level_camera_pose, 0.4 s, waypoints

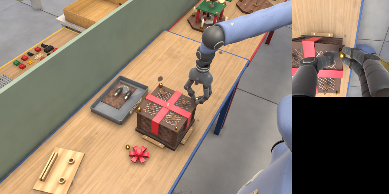R 264 969 940, 0 100 -1, 85 -1 -52, 7, tips 0 -15 176, 15 14 178, -15 15 178. Base. Camera 1161, 2 72 70, 100 -2 0
R566742485500600499585499448007t500500500i500500500m500500500 B500500500

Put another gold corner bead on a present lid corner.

R566743487500600499585500448000t500507497i500496499m500495498
